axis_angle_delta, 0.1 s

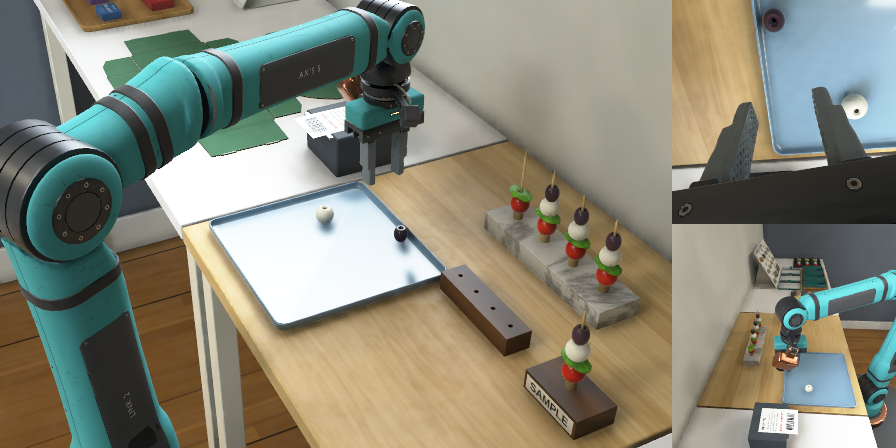R 505 187 101, 0 -1 -100, -99 -14 0, 43. Camera -93 -864 834, 37 74 -57, 90 -44 0

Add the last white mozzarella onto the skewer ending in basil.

position: -5.1 3.0 -2.8; rotation: 0.19 -0.08 0.98 1.7
